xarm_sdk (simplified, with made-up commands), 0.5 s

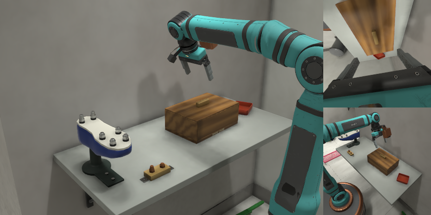R 565 32 244, 15 -41 -90, 94 35 0, 110. Camera -588 658 640, 86 -34 -38, -38 -92 -2
arm.set_servo_cartesian([565.2, 32.1, 244.0, -180.0, 25.7, 110.4])
arm.set_gripper_position(849)

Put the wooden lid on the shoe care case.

finish()
